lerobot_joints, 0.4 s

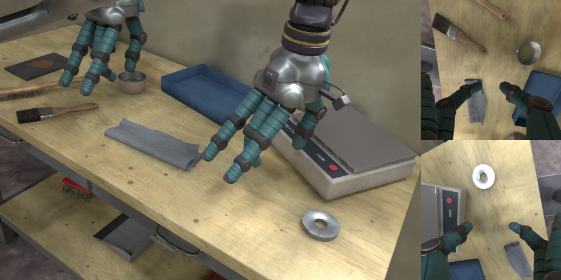R joints 9 65 29 64 -52 66 -141, 864 -110 134, 2 1 -100, -99 13 -2, 100, tips 0 -65 232, 37 162 208, 0 63 235, -37 164 207. L joints -20 59 -58 84 36 50 160, 768 380 152, 3 2 -100, 95 30 3, 46, tips 0 38 232, 37 -160 210, 0 -36 234, -37 -163 208. Torso joints 251. Camera 271 -470 604, 59 57 -57, 74 -67 10
{"right_j1.pos": 8.9, "right_j2.pos": 65.0, "right_j3.pos": 28.7, "right_j4.pos": 64.2, "right_j5.pos": -51.5, "right_j6.pos": 65.7, "right_j7.pos": -141.0, "right_grip.pos": 50, "right_thumb_x.pos": 0.0, "right_thumb_y.pos": -65.3, "right_thumb_z.pos": 231.8, "right_index_x.pos": 36.8, "right_index_y.pos": 162.4, "right_index_z.pos": 208.4, "right_middle_x.pos": 0.0, "right_middle_y.pos": 63.0, "right_middle_z.pos": 234.6, "right_ring_x.pos": -36.8, "right_ring_y.pos": 164.3, "right_ring_z.pos": 206.6, "left_j1.pos": -20.4, "left_j2.pos": 59.2, "left_j3.pos": -57.6, "left_j4.pos": 84.1, "left_j5.pos": 35.8, "left_j6.pos": 50.4, "left_j7.pos": 159.8, "left_grip.pos": 23, "left_thumb_x.pos": 0.0, "left_thumb_y.pos": 38.4, "left_thumb_z.pos": 231.9, "left_index_x.pos": 36.8, "left_index_y.pos": -160.0, "left_index_z.pos": 210.4, "left_middle_x.pos": 0.0, "left_middle_y.pos": -35.9, "left_middle_z.pos": 234.3, "left_ring_x.pos": -36.8, "left_ring_y.pos": -163.2, "left_ring_z.pos": 207.7, "t1.pos": 251.0}

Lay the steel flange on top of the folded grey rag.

{"right_j1.pos": 13.4, "right_j2.pos": 62.8, "right_j3.pos": 26.4, "right_j4.pos": 63.1, "right_j5.pos": -49.0, "right_j6.pos": 65.9, "right_j7.pos": -136.4, "right_grip.pos": 50, "right_thumb_x.pos": 0.0, "right_thumb_y.pos": -65.5, "right_thumb_z.pos": 232.3, "right_index_x.pos": 36.9, "right_index_y.pos": 164.7, "right_index_z.pos": 206.1, "right_middle_x.pos": 0.0, "right_middle_y.pos": 63.8, "right_middle_z.pos": 234.5, "right_ring_x.pos": -36.9, "right_ring_y.pos": 164.3, "right_ring_z.pos": 206.7, "left_j1.pos": -19.7, "left_j2.pos": 56.6, "left_j3.pos": -59.1, "left_j4.pos": 83.9, "left_j5.pos": 34.2, "left_j6.pos": 52.6, "left_j7.pos": 158.6, "left_grip.pos": 23, "left_thumb_x.pos": 0.0, "left_thumb_y.pos": 38.8, "left_thumb_z.pos": 231.9, "left_index_x.pos": 36.9, "left_index_y.pos": -165.3, "left_index_z.pos": 205.1, "left_middle_x.pos": 0.0, "left_middle_y.pos": -36.0, "left_middle_z.pos": 234.2, "left_ring_x.pos": -36.9, "left_ring_y.pos": -164.7, "left_ring_z.pos": 206.9, "t1.pos": 251.0}
